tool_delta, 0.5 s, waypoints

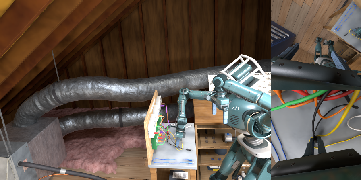R 217 1005 1535, -21 98 4, 24 2 97, 13. L 399 590 1133, 0 100 0, -14 0 99, 110. Base. Camera 1038, -4 32 95, 99 11 0

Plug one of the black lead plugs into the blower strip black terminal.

R504506462505492469487 L500500500 B500500500
